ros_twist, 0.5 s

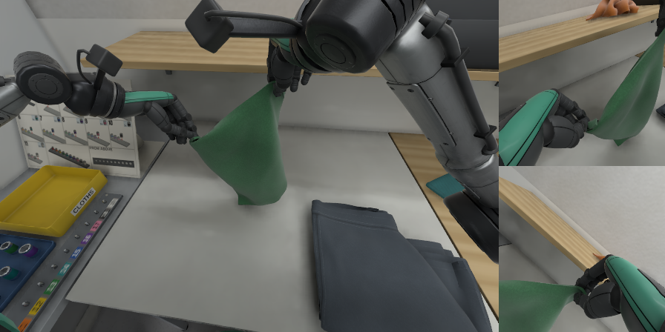R 474 13 1147, 42 9 -91, 88 19 42, 0, tips 16 43 123, 23 54 126, 5 53 125, -12 48 122, -28 50 109. L 462 195 1036, -3 -46 -89, -98 18 -6, 0, tips 20 -55 118, 21 -62 128, 5 -43 120, -13 -47 121, -27 -49 109. Base. Head 8 38. Camera 141 12 1295, 70 11 -71, 14 -99 -2

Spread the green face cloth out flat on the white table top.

right_twist: {linear: {x: 0.003, y: 0.029, z: 0.045}, angular: {x: 0.05, y: -0.18, z: 0.02}}
right_gripper: {position: 0.000}
right_thumb: {thumb_x: 0.000, thumb_y: 0.000, thumb_z: 0.000}
right_index: {index_x: 0.000, index_y: 0.000, index_z: 0.000}
right_middle: {middle_x: 0.000, middle_y: 0.000, middle_z: 0.000}
right_ring: {ring_x: 0.000, ring_y: 0.000, ring_z: 0.000}
right_little: {little_x: 0.000, little_y: 0.000, little_z: 0.000}
left_twist: {linear: {x: -0.003, y: -0.041, z: -0.039}, angular: {x: -0.40, y: 0.26, z: -0.08}}
left_gripper: {position: 0.000}
left_thumb: {thumb_x: 0.000, thumb_y: 0.000, thumb_z: 0.000}
left_index: {index_x: 0.000, index_y: 0.000, index_z: 0.000}
left_middle: {middle_x: 0.000, middle_y: 0.000, middle_z: 0.000}
left_ring: {ring_x: 0.000, ring_y: 0.000, ring_z: 0.000}
left_little: {little_x: 0.000, little_y: 0.000, little_z: 0.000}
cmd_vel: {linear: {x: 0.000, y: 0.000}, angular: {z: 0.000}}
head: {pan: 0.00, tilt: 0.00}
